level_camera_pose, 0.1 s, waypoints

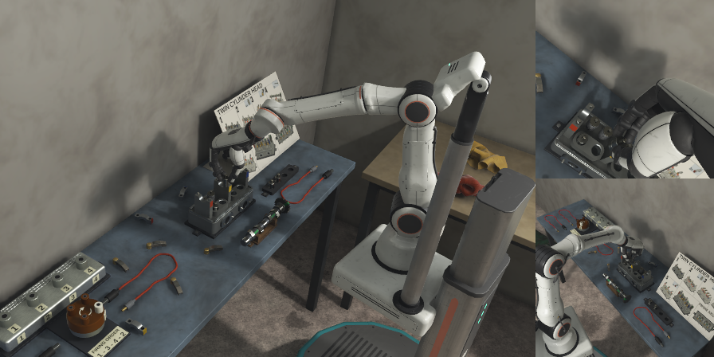R -33 1125 1543, 2 100 1, -88 1 48, 12, tips 21 50 176, 33 82 178, 9 83 177, -15 61 79, -32 60 72. Base. Camera 2146, 5 59 81, 100 -9 0
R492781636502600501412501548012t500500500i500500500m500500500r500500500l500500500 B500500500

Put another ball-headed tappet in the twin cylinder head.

R490793634501600500412501548000t502512496i498493498m499494498l501499500
